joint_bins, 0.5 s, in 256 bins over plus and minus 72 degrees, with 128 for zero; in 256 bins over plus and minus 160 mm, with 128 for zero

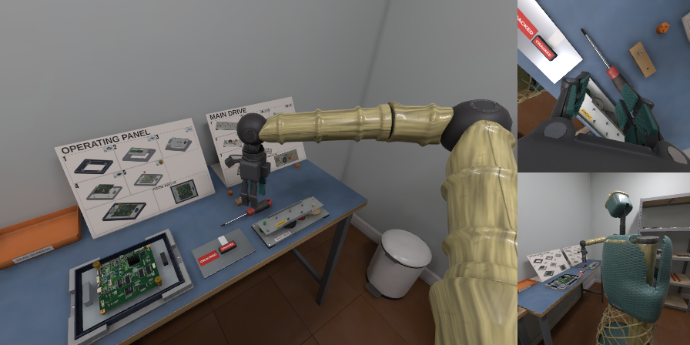R joints 110 51 71 114 101 82 11, 674 -206 108, -1 1 -100, 75 -66 -1, 56. Torso joints 590. Base. Head -20 35. Camera 133 -30 605, 77 -27 -58, -33 -94 0

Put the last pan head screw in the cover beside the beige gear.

122 119 133 110 128 131 53 127 128 128 128 128 128 128
